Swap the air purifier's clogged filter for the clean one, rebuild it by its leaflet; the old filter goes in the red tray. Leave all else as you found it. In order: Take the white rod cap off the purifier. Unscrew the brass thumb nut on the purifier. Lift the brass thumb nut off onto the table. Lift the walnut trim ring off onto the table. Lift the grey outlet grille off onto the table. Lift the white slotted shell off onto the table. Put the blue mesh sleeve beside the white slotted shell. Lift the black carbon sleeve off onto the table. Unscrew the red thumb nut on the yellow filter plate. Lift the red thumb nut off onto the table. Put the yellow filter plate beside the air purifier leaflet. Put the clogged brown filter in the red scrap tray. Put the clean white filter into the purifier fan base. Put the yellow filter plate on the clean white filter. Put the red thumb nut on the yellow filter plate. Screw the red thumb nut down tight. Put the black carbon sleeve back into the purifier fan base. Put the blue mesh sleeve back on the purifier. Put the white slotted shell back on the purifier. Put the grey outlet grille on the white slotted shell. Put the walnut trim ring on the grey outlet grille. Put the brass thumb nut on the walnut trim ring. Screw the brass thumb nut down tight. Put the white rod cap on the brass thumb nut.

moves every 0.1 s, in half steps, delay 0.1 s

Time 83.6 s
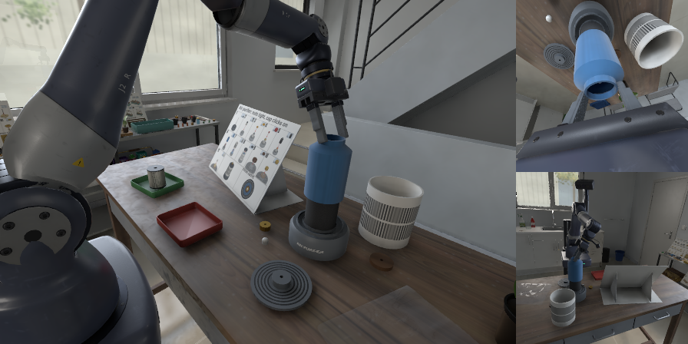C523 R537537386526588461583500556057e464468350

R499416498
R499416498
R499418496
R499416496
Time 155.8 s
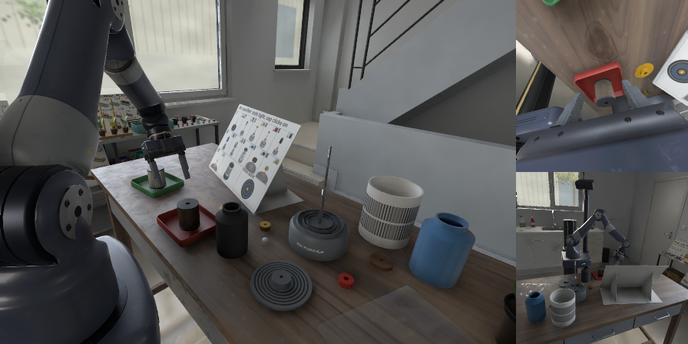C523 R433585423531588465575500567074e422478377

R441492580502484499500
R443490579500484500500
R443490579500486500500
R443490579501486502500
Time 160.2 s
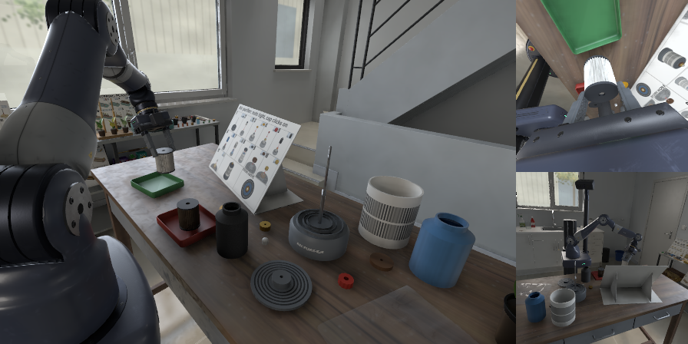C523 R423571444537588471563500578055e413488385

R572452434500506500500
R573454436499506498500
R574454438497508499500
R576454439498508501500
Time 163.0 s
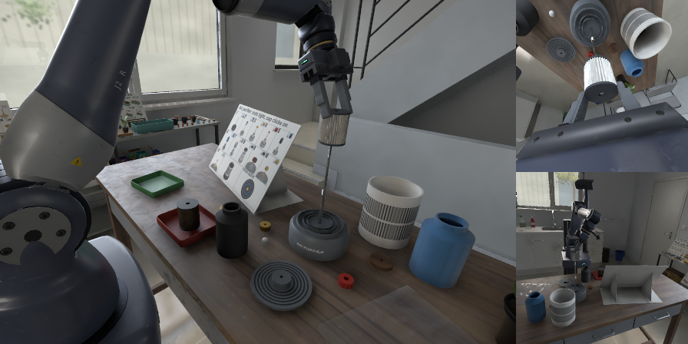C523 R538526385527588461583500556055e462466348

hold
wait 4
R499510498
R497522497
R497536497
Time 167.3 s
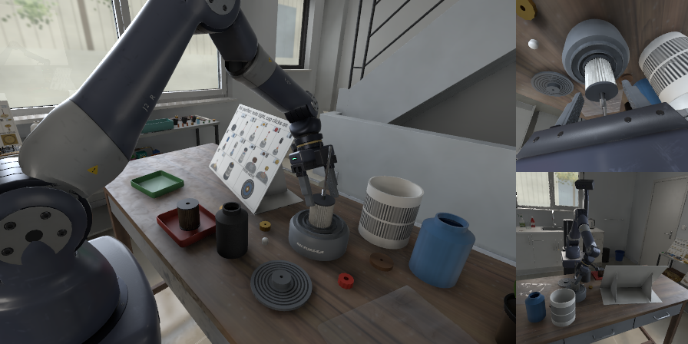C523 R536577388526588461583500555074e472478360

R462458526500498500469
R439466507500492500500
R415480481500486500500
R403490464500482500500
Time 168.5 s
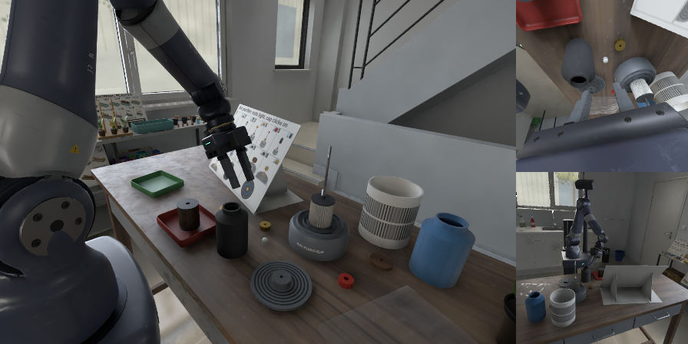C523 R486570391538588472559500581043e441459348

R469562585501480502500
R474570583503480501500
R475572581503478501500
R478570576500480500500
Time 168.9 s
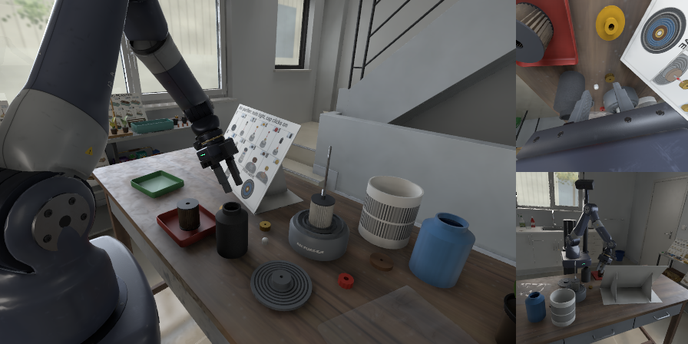C523 R480584409542588478546500589043e441468364

R480568569500482500500
R486552550503488501500
R493534528
R498516511
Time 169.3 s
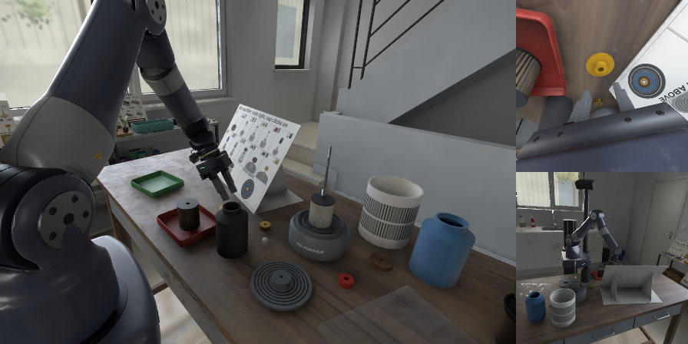C523 R476597423544588483536500593043e439480379

hold
R499498498
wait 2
R500514500
R498528501
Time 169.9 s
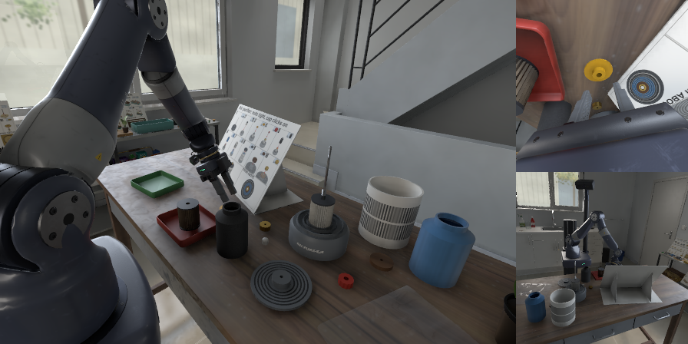C523 R475598423544588483536500593043e439481379

R498534501
R500530500
R501522497
R501514497
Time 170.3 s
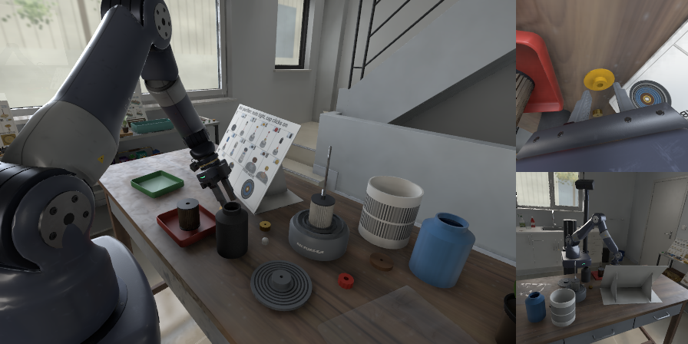C523 R475605424544588483536500593043e440485383

R499508498
R499502498
hold
R499498498500500500460
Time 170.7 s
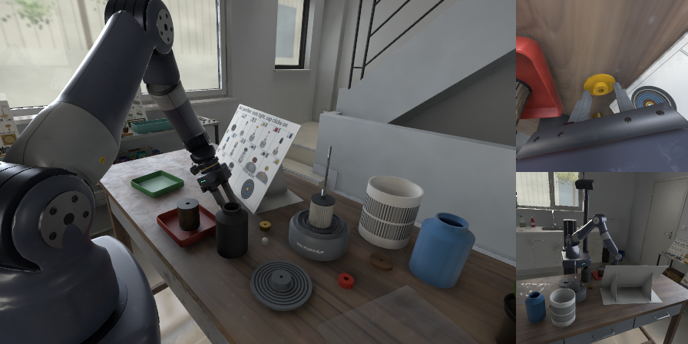C523 R475607424544588483536500593043e440487384

R499498498500500500460
R499498498500500500460
hold
hold
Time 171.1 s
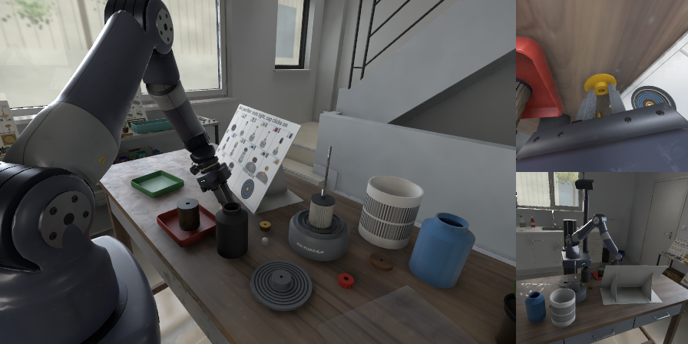C523 R475607424544588483536500593025e440487384

hold
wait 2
R502474493
R504448486
R508424469500506500500
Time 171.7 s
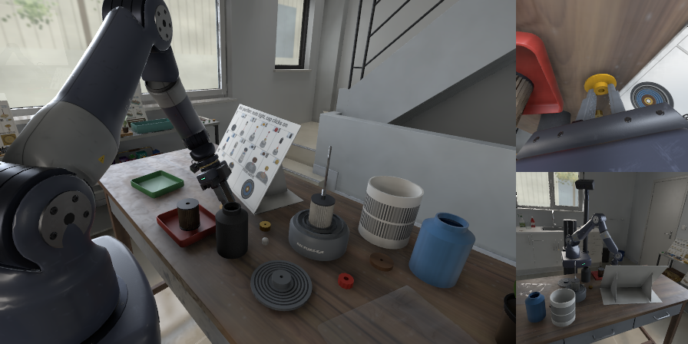C523 R475604423544588483536500593024e440485383

R513410453500514500500
R517406441500518500500
R520406436500518500500
R519410434498518501500
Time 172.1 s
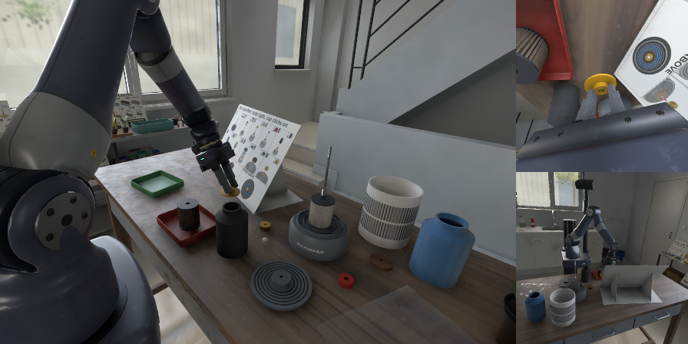C523 R478585413542589479545499589024e440473370

R521410433497520499500
R528410435499520498500
R536412439500518500500
R548416445498518501500
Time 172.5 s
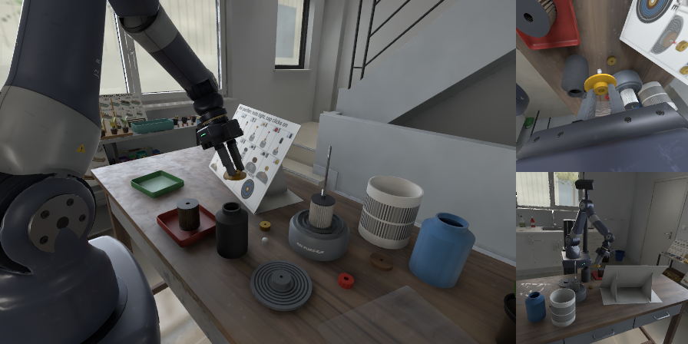C523 R484565400539588474557499582024e440462353

R561422455498520501500
R576434469499520498500
R590444479499518498500
R597452487500518500500
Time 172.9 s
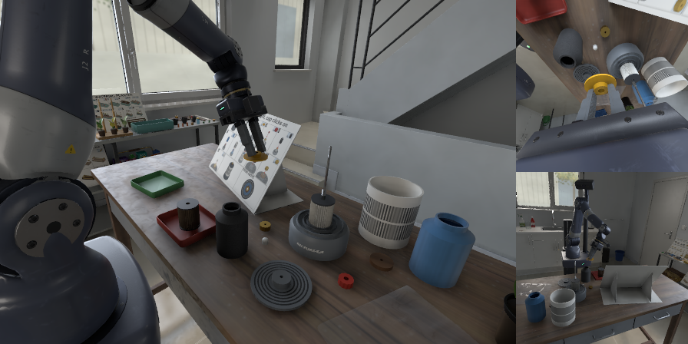C523 R498549391534588468568500573024e442458343

R600456488500518500500
R601458486499518498500
R602458481499518498500
R597466481499516498500
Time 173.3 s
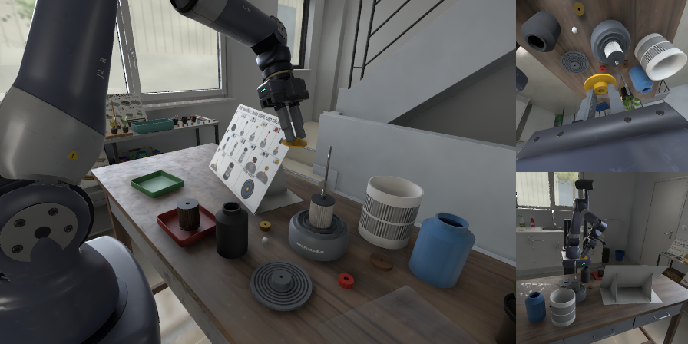C523 R520540389529589464578500563024e452461346

R591476481499514498500
R563498486499510498500
R532516493
R511514496
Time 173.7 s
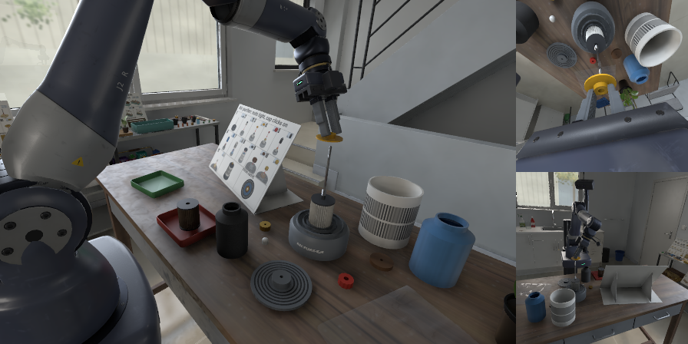C523 R537537386526588461583500555024e462467349

hold
hold
hold
hold
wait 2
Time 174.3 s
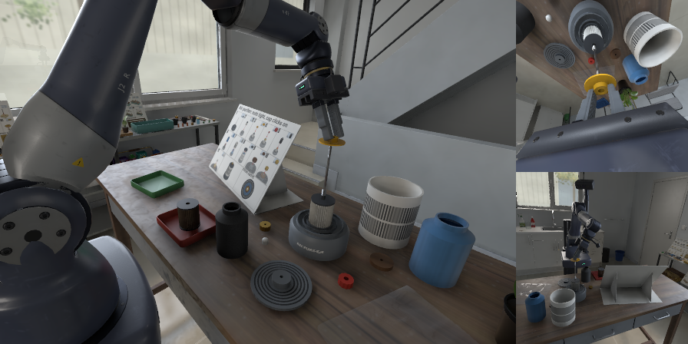C523 R537539386526588461583500556024e463467350

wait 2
R497510499
R497522499
R497536499
R499546496
R499558496
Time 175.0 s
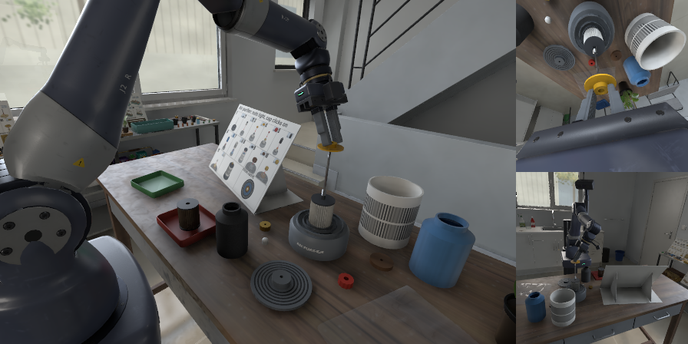C523 R537543386526588461583500555024e464468351

R499564498
R500566500
R499564498
R499554498
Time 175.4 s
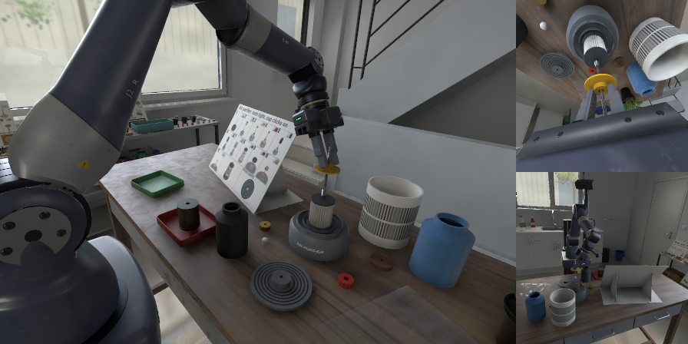C523 R537557386526588461583500555024e467471353

R499540498
R499530498
R499526498
R499528498
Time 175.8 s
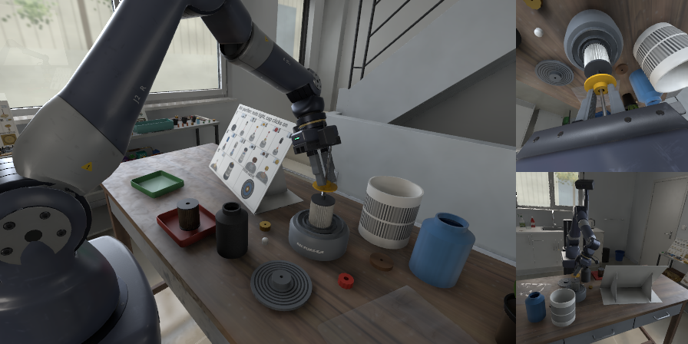C523 R537568386526588461583500555024e470474356

R499532498
R499526498
R499518498
R497508497
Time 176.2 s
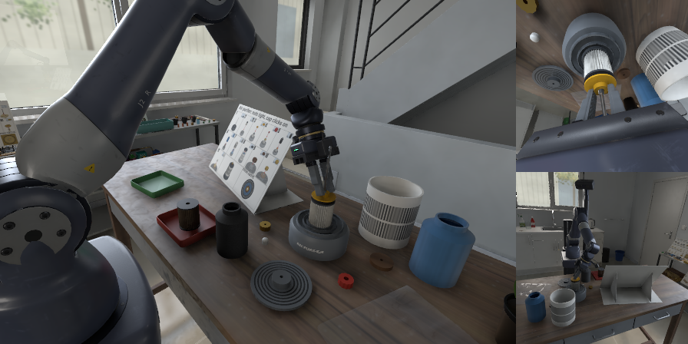C523 R537573386526588461583500555024e471476358

hold
R499498498
hold
hold
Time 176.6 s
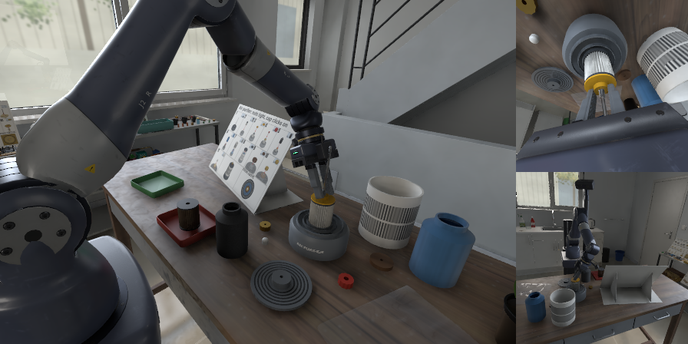C523 R537575386526588461583500555024e471476358

hold
R499498498500498500518
hold
hold
hold
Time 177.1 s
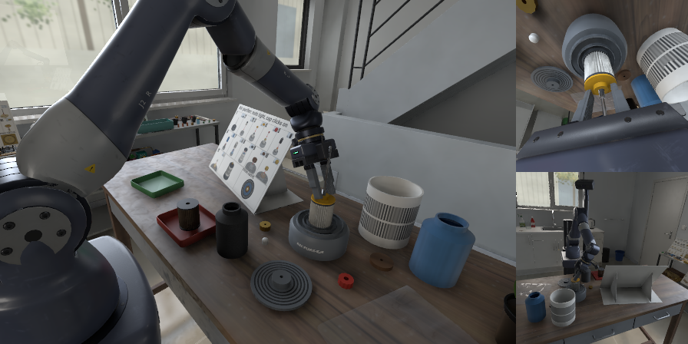C523 R537575386527588461583500556038e471476358

hold
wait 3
R489484510
R481468524
R473458531
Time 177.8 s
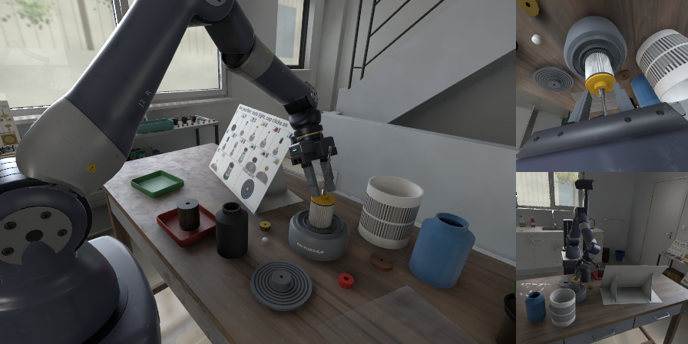C523 R536572388527588461583500556042e470476358

R468460528500504500506
R450474507500520500500
R433492483500536500500
R421510462500550500500
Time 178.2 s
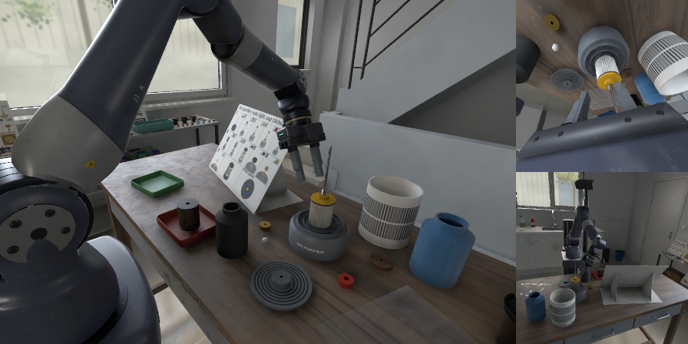C523 R527566391523588458588500548048e466474359

R419522450500560500500
R428526440501564502500
R444522433501562502500
R468516427500558500500
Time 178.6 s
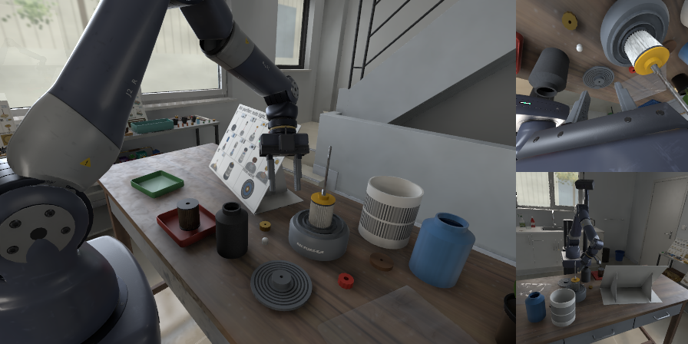C523 R511570381503588453600500506048e463471356

R488514424500556500500
R513510421500560500500
R532510421500564500500
R546518431500564500500
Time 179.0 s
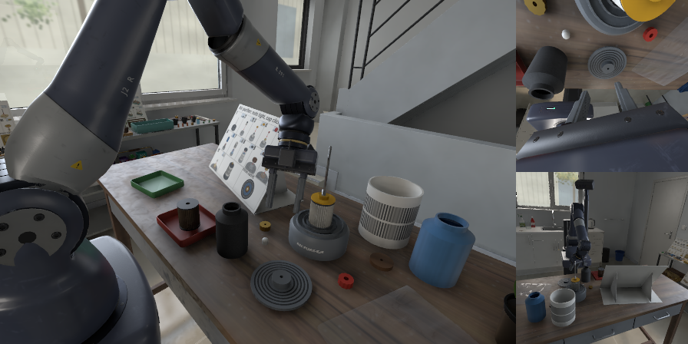C523 R510573364482588456592499461048e467469349

R555528445500564500500
R563538461500564500500
R567548472500564500500
R567554485500564500500
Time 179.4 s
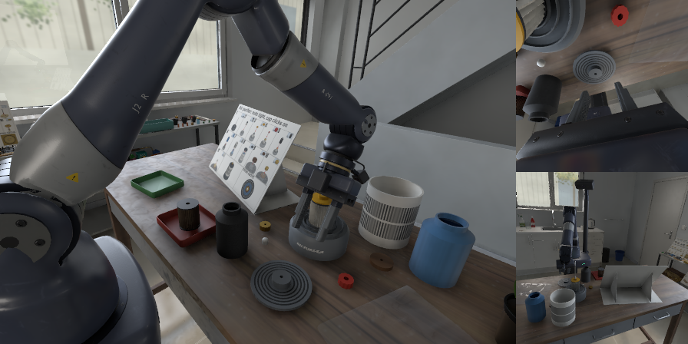C523 R523580354463588470563500422048e482475342

R566556494500564500500
R563554497501560497500
R559550498501552497500
R544538497499532498500
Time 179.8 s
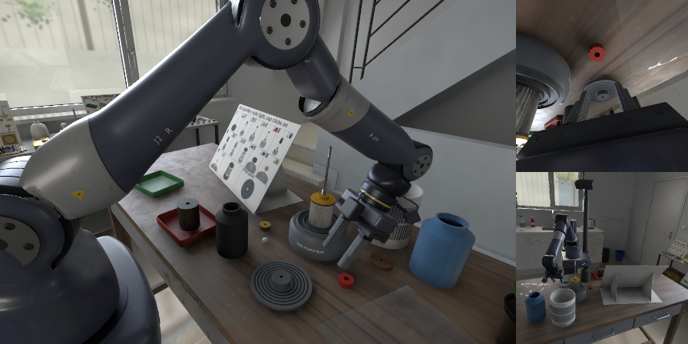C523 R537592352454588490521500402048e497490337

R529526498
R515512499
hold
R497498499502500499500
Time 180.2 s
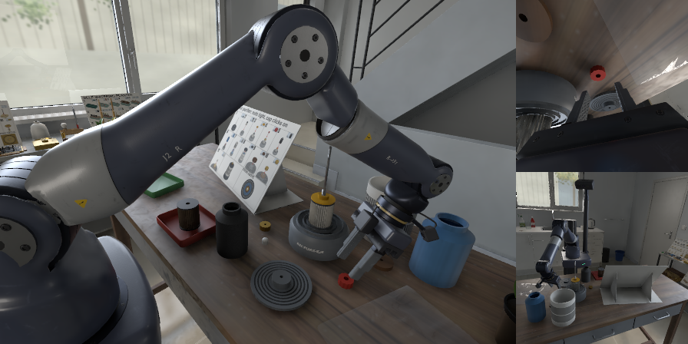C523 R543598352453588494512499401048e503498336

hold
hold
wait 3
R496498501
hold
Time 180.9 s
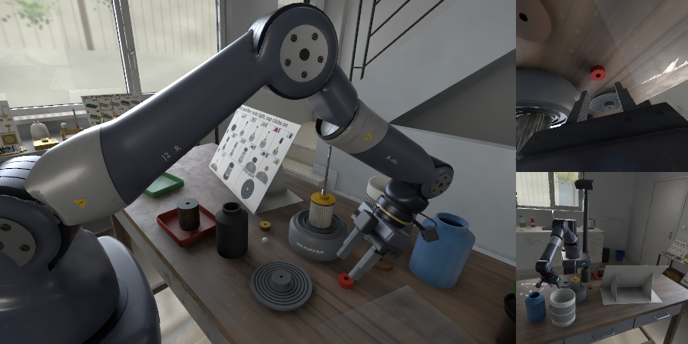C523 R543598352453588495512500401048e503498336

hold
hold
R497516499
R498534501
R498540501
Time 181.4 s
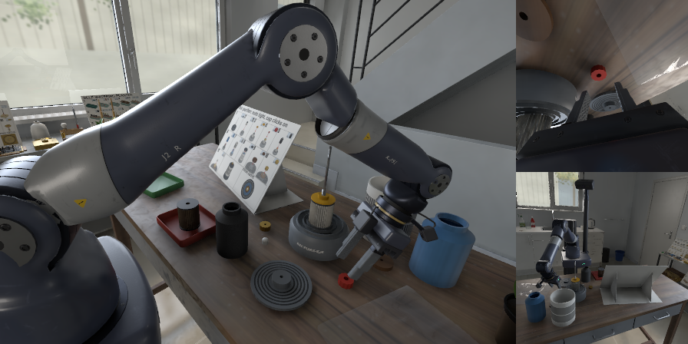C523 R543599352453588495512500401048e503498336

R498536501
R497528499
R497518499
R499508498
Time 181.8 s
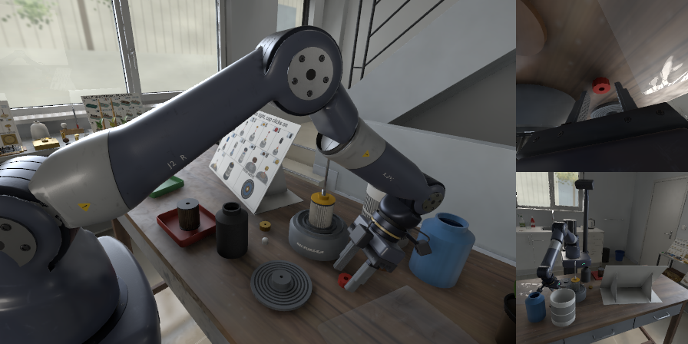C523 R543607353453588494512500401048e506503337

hold
hold
R497498499500500500460
R498498501500500500460
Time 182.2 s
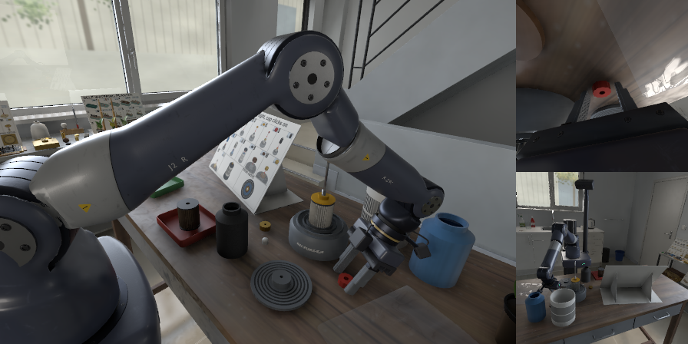C523 R543608352453588495512500401048e506504337

R498498501500500500460
R497498499500500500461
hold
hold
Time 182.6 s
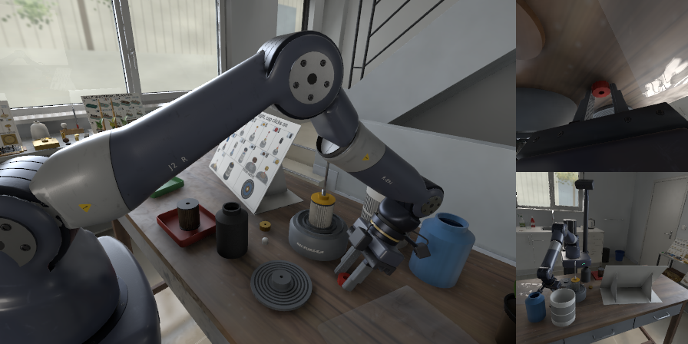C523 R543608353453588494512500401031e506504337

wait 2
R500476500
R499452498500496500500
R497432497500476500500
R496424495500456500500
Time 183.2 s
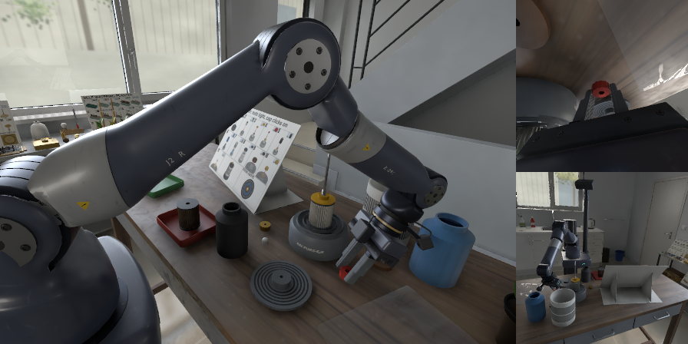C523 R543601352453588493515500401031e505501337

R498416494500444500500
R496414495500438500500
R495414498498438501500
R497416503498438501500
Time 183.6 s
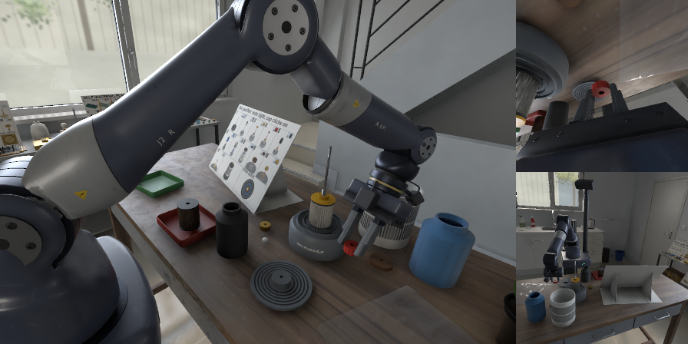C523 R542584352461589475555500416031e497491340

R498416511500438500500
R496418518500438500500
R493422524498438501500
R494424530500438500500
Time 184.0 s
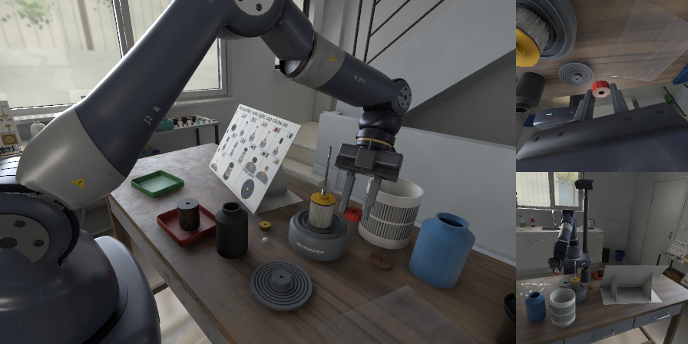C523 R542566355477588459587500450031e487481343

R492426539500438500500
R492430543500438500500
R491436548500438500500
R491440552500440500500
